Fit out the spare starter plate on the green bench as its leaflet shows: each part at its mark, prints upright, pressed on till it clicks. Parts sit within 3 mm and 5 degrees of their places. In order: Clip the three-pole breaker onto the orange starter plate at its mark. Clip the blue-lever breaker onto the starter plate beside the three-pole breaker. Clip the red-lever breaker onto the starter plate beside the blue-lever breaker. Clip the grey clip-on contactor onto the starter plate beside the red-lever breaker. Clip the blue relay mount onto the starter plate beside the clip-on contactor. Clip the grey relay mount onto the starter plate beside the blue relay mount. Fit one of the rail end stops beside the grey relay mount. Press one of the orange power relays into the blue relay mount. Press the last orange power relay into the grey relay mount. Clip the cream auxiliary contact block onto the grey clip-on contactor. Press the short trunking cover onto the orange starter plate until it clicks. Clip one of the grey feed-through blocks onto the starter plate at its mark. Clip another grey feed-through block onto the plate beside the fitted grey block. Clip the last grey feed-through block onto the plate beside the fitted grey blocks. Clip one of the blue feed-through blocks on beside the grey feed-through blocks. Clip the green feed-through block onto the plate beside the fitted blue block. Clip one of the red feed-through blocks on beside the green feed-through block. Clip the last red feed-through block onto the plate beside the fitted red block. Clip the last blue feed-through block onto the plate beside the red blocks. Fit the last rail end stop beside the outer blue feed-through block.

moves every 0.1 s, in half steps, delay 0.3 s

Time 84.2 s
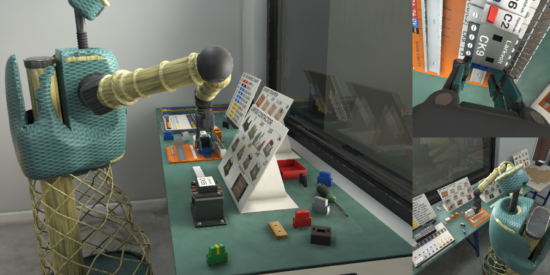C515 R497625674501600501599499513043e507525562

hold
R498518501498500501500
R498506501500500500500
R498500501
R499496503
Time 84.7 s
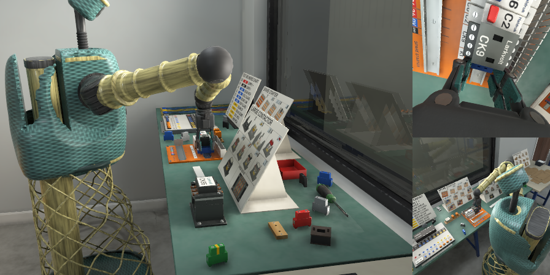C515 R497625674501600502599499514043e507526561

R498494501
hold
hold
R498494501500500500514
hold
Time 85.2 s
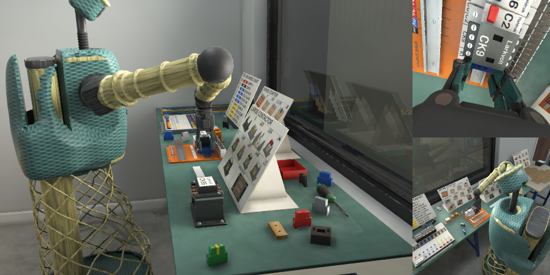C515 R497625674501600501599499514043e507525561

hold
hold
hold
R501502502
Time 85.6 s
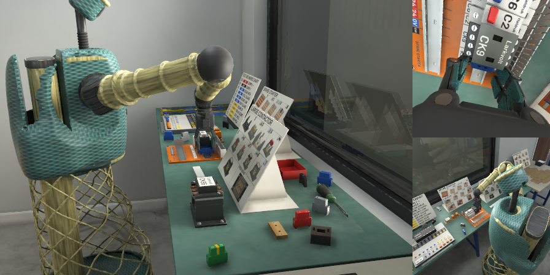C515 R497625674501600501599499514057e506525561

hold
hold
hold
hold
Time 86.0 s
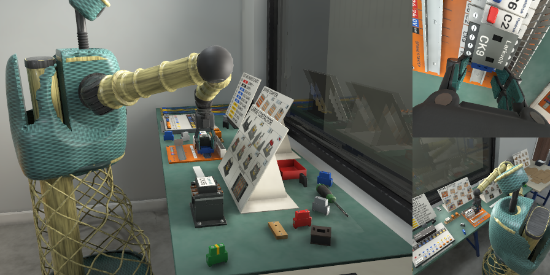C515 R497625674501600501599499514057e507525562

Re498472510
Re495446522
Re494440525
Re493440527
Re491438528
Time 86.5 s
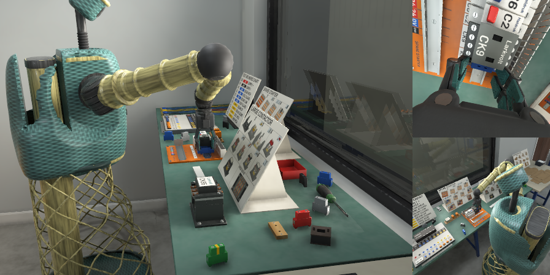C515 R497625674501600502599499514057e506519564

Re491438533
R498498501e490438535
Re487436539
Re486436542
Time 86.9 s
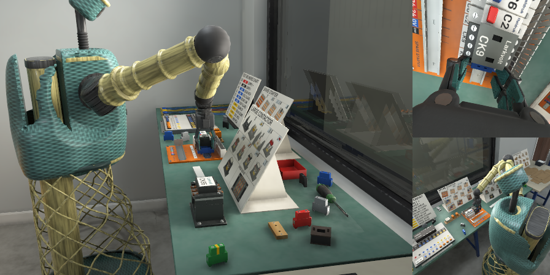C515 R497625674501600502599499514057e504507570

Re486438546
Re486448542
hold
hold
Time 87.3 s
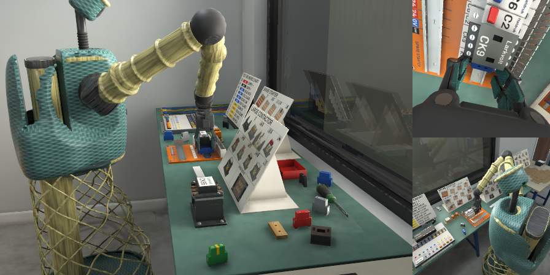C515 R497625674501600502599499514057e501493579

hold
hold
hold
R498488501
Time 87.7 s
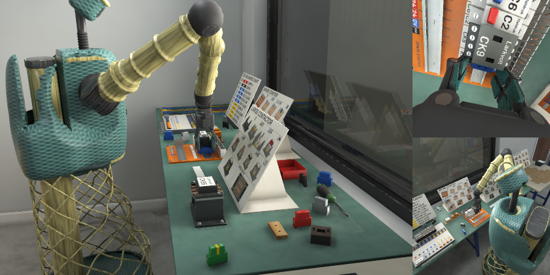C515 R497625674501600502599499514057e500490582

R500472500
R500446500
R501424502500500500497
R502406504
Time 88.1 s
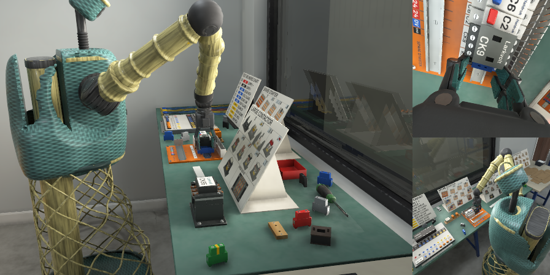C515 R497622674501600502599499514057e499489580

R504398505
R508396512
R510400522
R512416541
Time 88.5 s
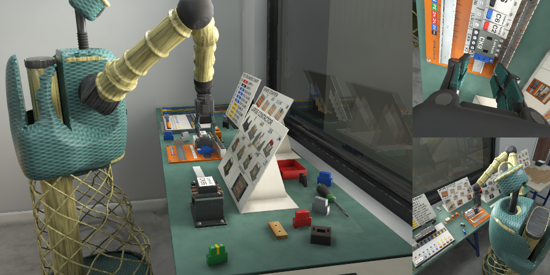C515 R497600675501600502599499514054e490482572

R512438560
R511462583
R510482601
R509498608
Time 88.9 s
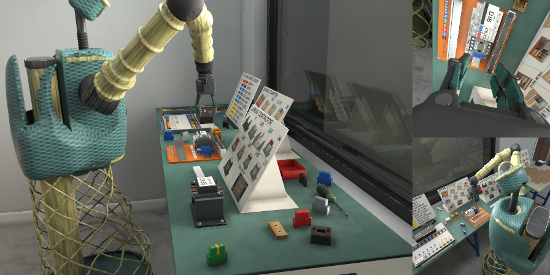C515 R499584683501600502599499514054e486476574

R509508608
R511512607
R514514608
R518516608502492499500e526510607
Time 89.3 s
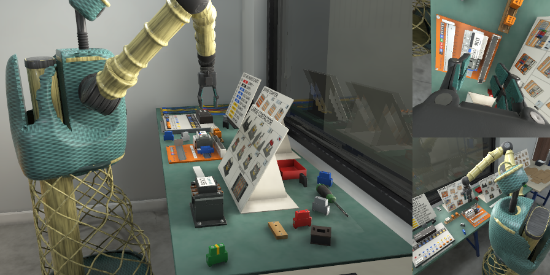C515 R501583705501600501599499514054e491471597

R524518606502480499500e527520600
R529518603502468499500
R536520598502460499500
R544522597502454499500
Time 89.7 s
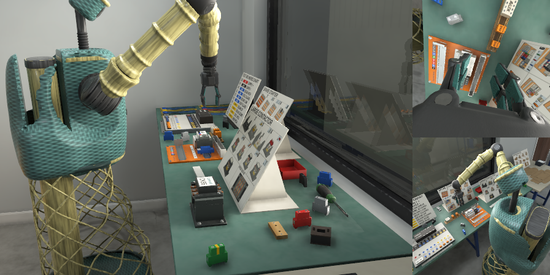C515 R505586728501600501598499521054e497473621

R549524594502448499500
R557526586500444500500
R564528579502444499500
R572528571502442499500e529568559
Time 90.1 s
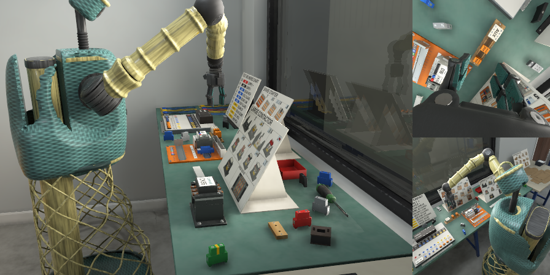C515 R514590749500600501586500552054e505485638

R575530563502442499500e526568556
R582534555501442497500e524570548
R587536546501442497500e522572545
R593538537501442497500e520574539
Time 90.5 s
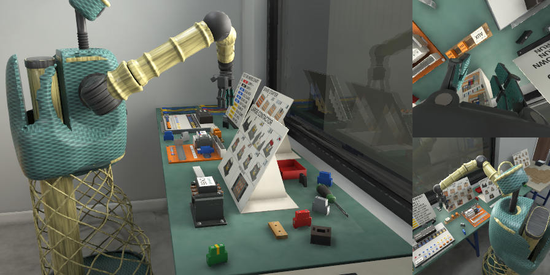C515 R528595764499600500557501582054e512500652

R596542529501444497500e517574538
R599544519501446497500e514570535
R600546512501450497500
R596546505501460497500
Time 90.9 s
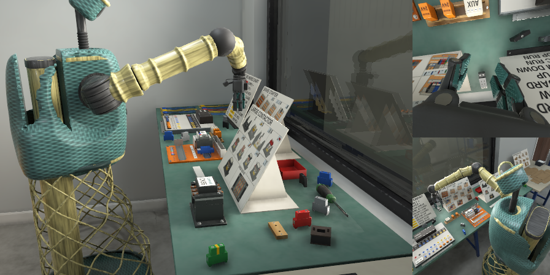C515 R548603773499600500517500598054e516516661

R584544497501468497500
R555536495501478497500
R526526495501488497500
R510512498
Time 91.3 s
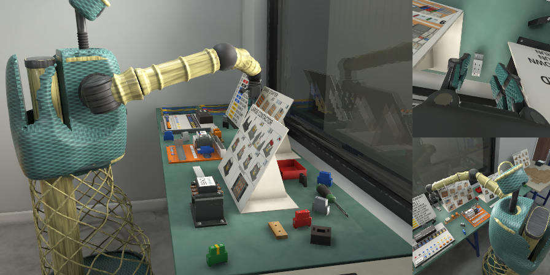C515 R567613775499600500486500599054e518530668

hold
R501502497
hold
R500500500
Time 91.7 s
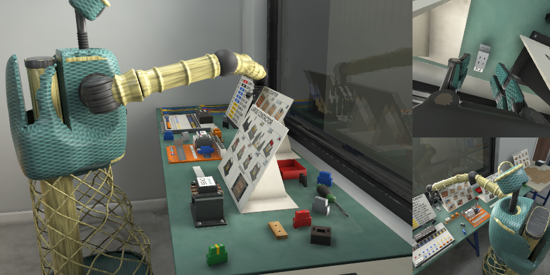C515 R571616774499600500481500598054e518533669

hold
R498502501500498500486
R499510498
R501522497
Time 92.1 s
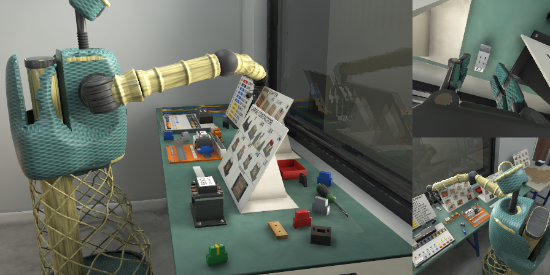C515 R571616774500600500481500598054e519533669

R502532499
R500538500
R498540501
R498536501
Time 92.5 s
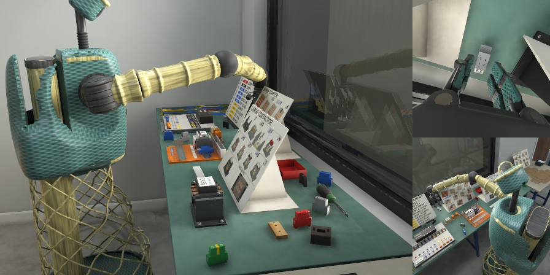C515 R571620774500600500480500598040e519536669

R500526500
R500518500
hold
R501510497
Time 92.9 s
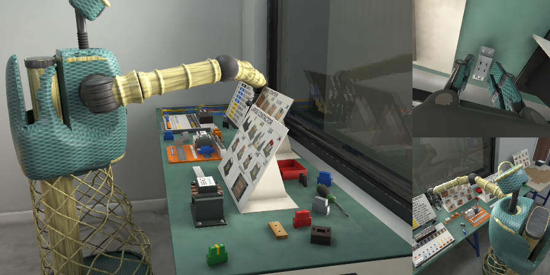C515 R571628774500600500480500598040e519540670

R501506497500500500494
hold
hold
hold
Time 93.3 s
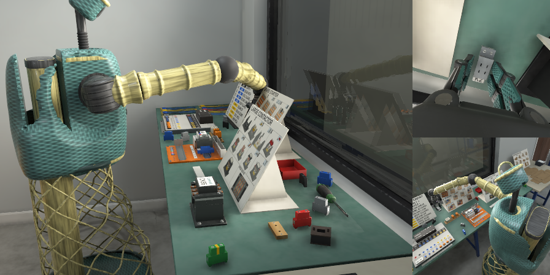C515 R571630774500600500480500598037e520541669

R499500503500500500481
hold
hold
hold
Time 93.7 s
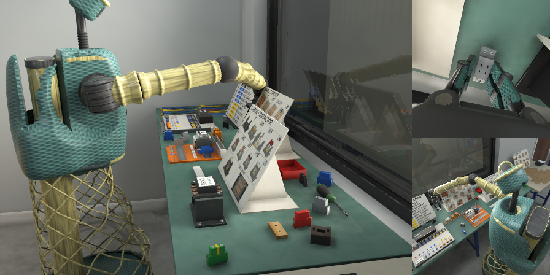C515 R571629774500600500480500598026e519540669

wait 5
R499498498
hold
R500498500
hold
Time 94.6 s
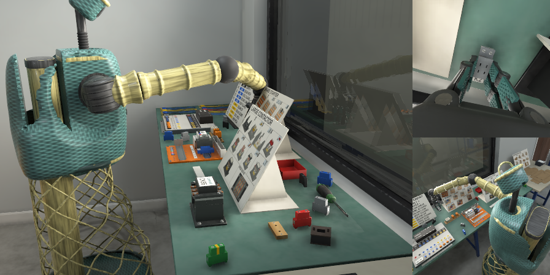C515 R571629774500600500480500598026e520540669

R498498501
R500488500
R500476500
R496462502500502500500
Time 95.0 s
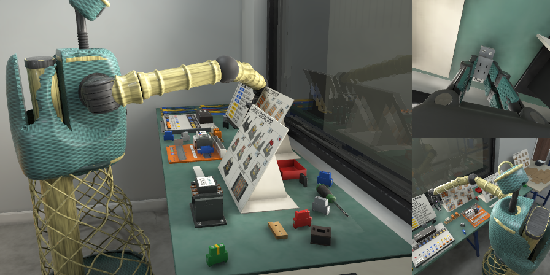C515 R571629774500600500480500598026e520540669

R490454502498504501500
R476448504498512501500
R457450506500522500500e493448494
R445458505500530500500e492446488
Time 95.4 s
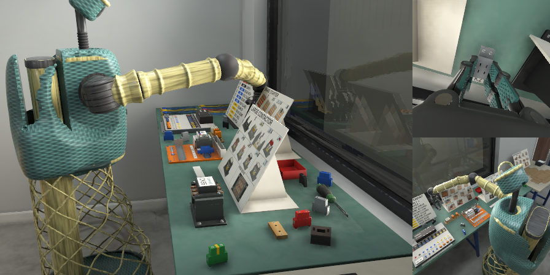C515 R570622774500600500482500598026e519536669

R441466500500534500500
R442478493498534501500
R441488491498534501500
R438500489501534502500
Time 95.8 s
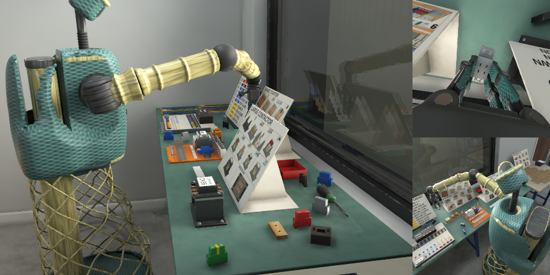C515 R559613775501600500502500600026e518525666

R434508486501532502500
R435526488499528503500
R440542494498522501500
R455552503500514500500
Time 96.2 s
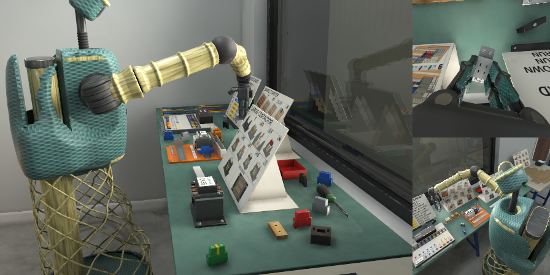C515 R546613772500600500527500596026e517518661

R472550506
R486542504
R496532502
R500524500
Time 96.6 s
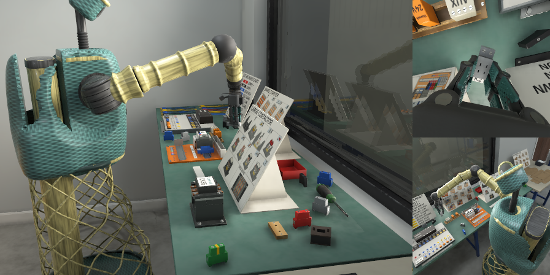C515 R536623772500600500538500593026e517520663

R500518500e499504507
R500512500
R499508503
hold
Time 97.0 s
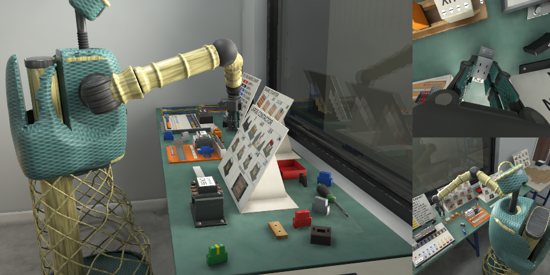C515 R536629772500600500538500593026e517522664

hold
R500504500500500500515
hold
hold
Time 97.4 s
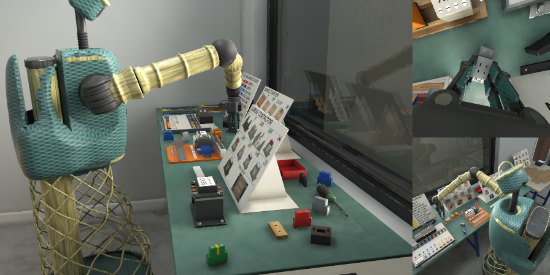C515 R536630773500600500538500593026e517523665

hold
hold
hold
R499498498
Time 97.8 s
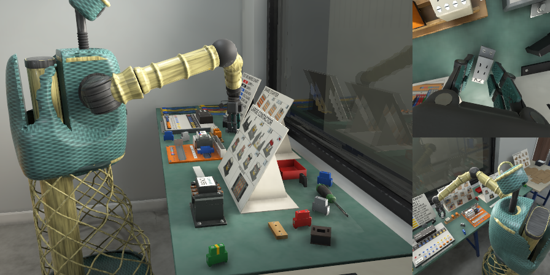C515 R536630773500600500538500593041e517523665

hold
hold
R499488503
R501474502
R500454500
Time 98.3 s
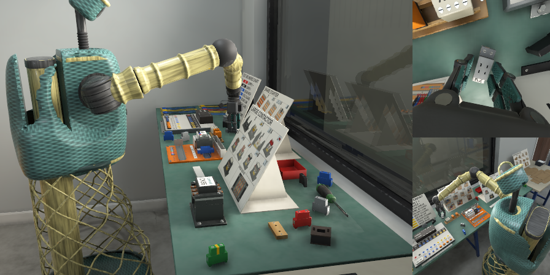C515 R536630772500600500538500593041e517523664

R499444498
R500446491498506501500
R501450482498516501500
R501438473500532500500
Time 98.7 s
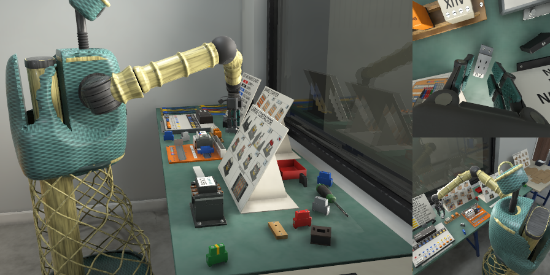C515 R536621772500600500538500593041e517518663

R498420472500544500540
R494412483500554500540
R493416503498558501539e472438502
R489432529498558501500e467448528
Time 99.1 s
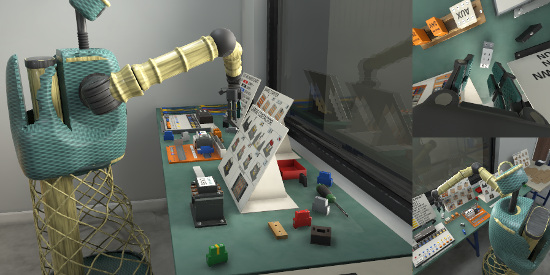C515 R536607767500600500557500582046e515509656

R485450549500558500500
R486478561500558500500
R489506564498558501500
R492538556500558500500
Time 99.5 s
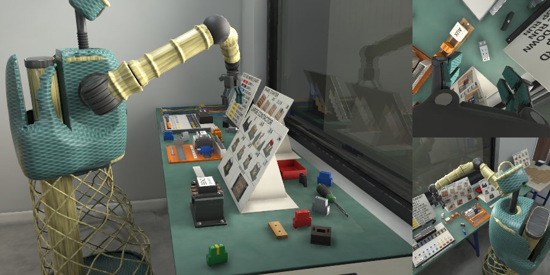C515 R533592772500600500586500550084e508498661

R497560541500558500500
R501574517500558500500
R508582494501556497500e497514523
R514580467501552497500e503508503
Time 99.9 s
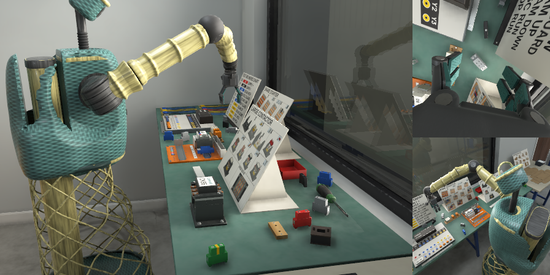C515 R532599784499600500600501508084e505500675

R515572456500544500500e508506488
R512550464500530500500
R505530482500516500500
R500512496500506500500
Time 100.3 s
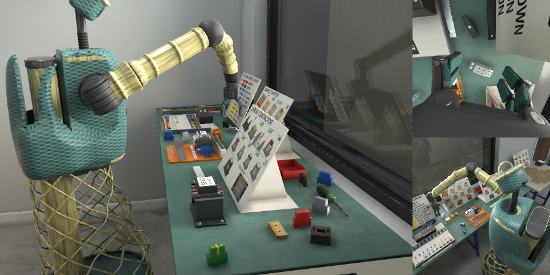C515 R534616779500600500595500470084e505503677

hold
R501500497
hold
hold
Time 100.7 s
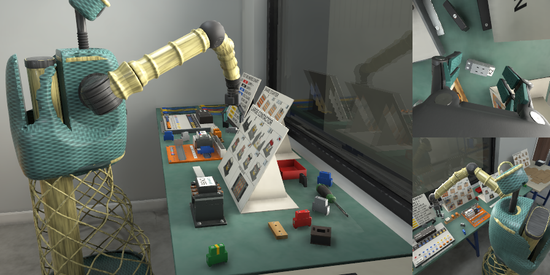C515 R535620777500600500593500463084e506504676

hold
hold
R500508500500502500477
R499518503
R498528505
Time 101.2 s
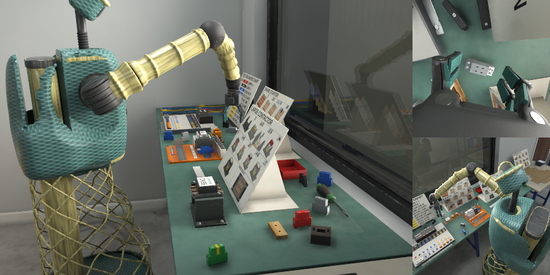C515 R535620777500600500593500463084e506504676

R499530503500500500491
R498526501
R500518500502500499481
R500510500
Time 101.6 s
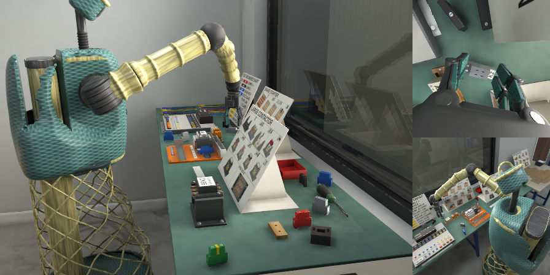C515 R535625777500600500593500462051e507507677

hold
hold
R500492500
R499476498
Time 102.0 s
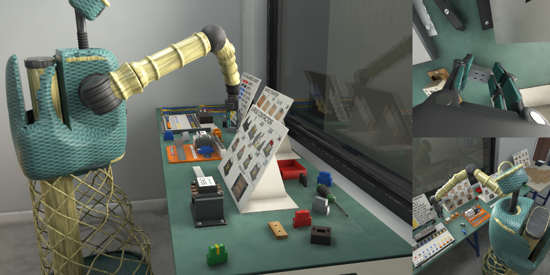C515 R535627777500600501593500462043e507508678

R496458491500506500500
R493448479498514501500
R488440455498524501500e482434464
R482434431500536500500e477416445
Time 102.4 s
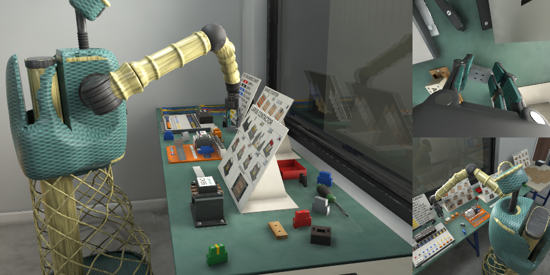C515 R535623776500600501592500460043e506505676

R478434413500546500500
R477442405498554501500
R479450404498558501500
R479458404498560501500
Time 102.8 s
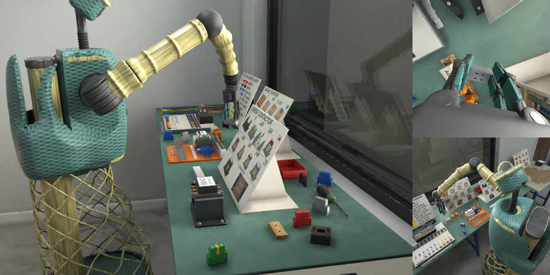C515 R531610763501600501579500439043e502489665

R479462404498560501500e454426446
R479468404498562501500e450430452
R479474406496562502500e451436454
R480480408498562501500e464452444
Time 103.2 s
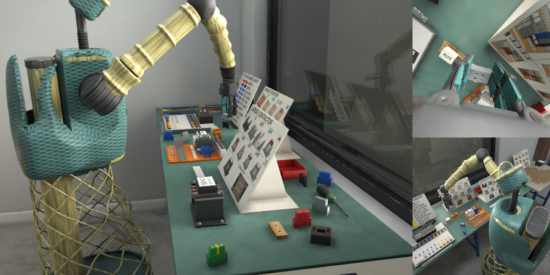C515 R527600743501600501545501411043e493472651

R481484410498560501500e471462436
R478488409498560501500e466464441
R477490411498560501500e472470438
R476492414498562501500e472474438
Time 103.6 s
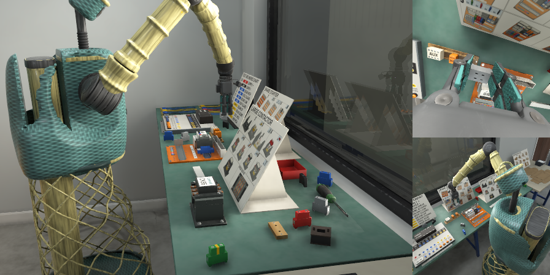C515 R522596723501600501501501400043e485460638

R477498410498562501500e475478435
R476504408498560501500e471478441
R471508408498560501500e472482438
R468512409498560501500e466480449
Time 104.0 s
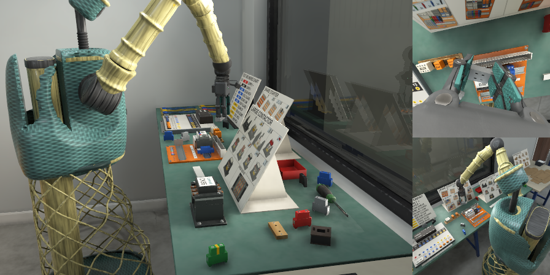C515 R517594703500600500456501410043e478454624

R464520406498560501500e457472473
R461528408498560501500
R454542413497556499500
R452556423497552499500
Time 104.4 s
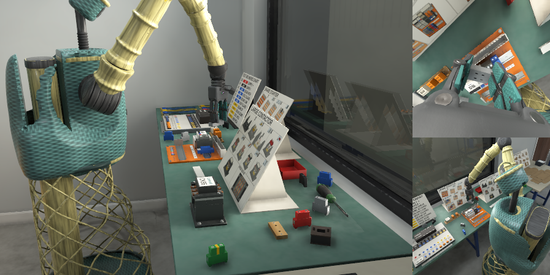C515 R510598680500600501418500443043e471450614

R457568445498546501500
R465574466498536501500
R480560485500524500500
R489538496500514500500
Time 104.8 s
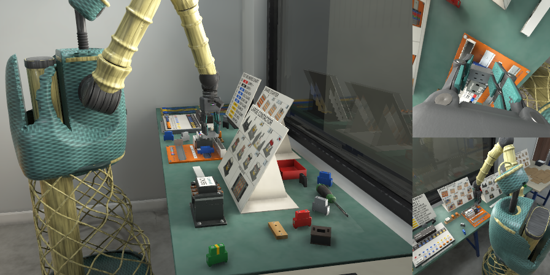C515 R500611666500600500403500477043e466446621

R496516500500506500500
hold
hold
hold
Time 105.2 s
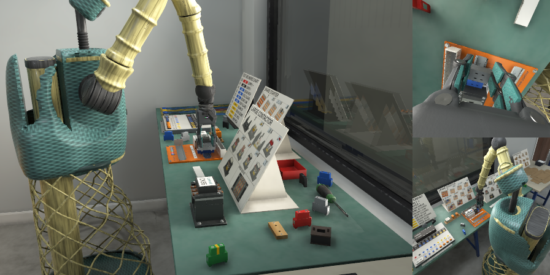C515 R498619664500600500401500486043e470449632

hold
R501500502
hold
R499500503
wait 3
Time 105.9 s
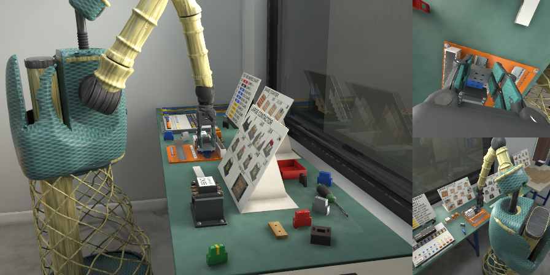C515 R498619665500600500401500486043e470449632

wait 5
R500504504
R500508509499500498500
R500514511
R500516509
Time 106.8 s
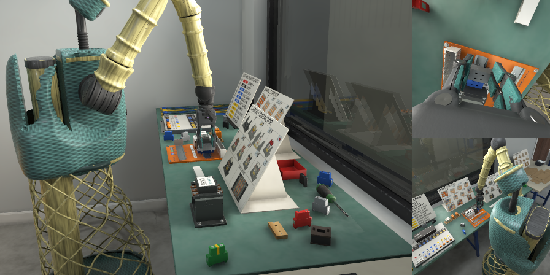C515 R498619665500600500401500486043e471449633

R499514503502500499500
R499514503
R497514503
R499516503
